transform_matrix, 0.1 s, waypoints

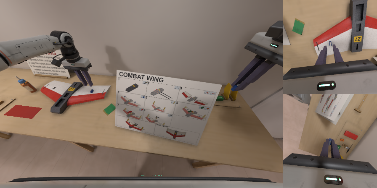R 418 -382 250, -1 0 -100, 99 16 -1, 11. L 593 339 98, 0 0 -100, 12 99 0, 26. Base. Head 0 49. Camera 148 0 505, 66 0 -75, 0 -100 0
right matrix: -0.156 0.988 -0.006 0.418 0.988 0.156 -0.001 -0.382 0.000 -0.006 -1.000 0.250; gripper: 0.011
left matrix: -0.992 0.125 0.004 0.593 0.125 0.992 -0.003 0.339 -0.004 -0.002 -1.000 0.098; gripper: 0.026
base: 0.000 0.000 0.000
head: 0.001 0.849

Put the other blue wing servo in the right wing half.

right matrix: -0.166 0.986 -0.002 0.420 0.986 0.166 -0.004 -0.382 -0.003 -0.003 -1.000 0.249; gripper: 0.000
left matrix: -0.992 0.125 0.004 0.593 0.125 0.992 -0.004 0.339 -0.004 -0.003 -1.000 0.098
base: -0.003 0.000 0.002
head: -0.001 0.848
